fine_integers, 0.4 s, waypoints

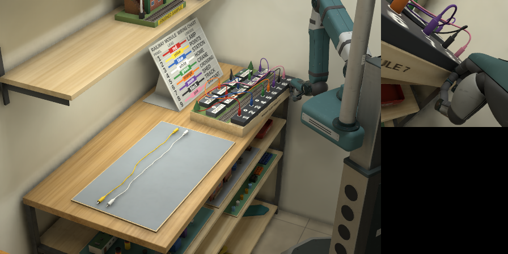R 511 -128 830, 41 -12 -90, 86 -28 43, 0, tips 17 39 106, 19 50 107, 7 44 73. Base. Camera -1201 1540 2102, 71 -47 -52, -55 -84 0
51128,-12793,82976,22359,16283,3732,0,1709,3878,10641,1938,4988,10741,668,4401,7319,0,0,0

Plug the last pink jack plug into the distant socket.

53205,-12134,82989,22139,16601,3734,25,1771,4148,10504,1944,4871,10635,670,4407,6911,-3,0,-1
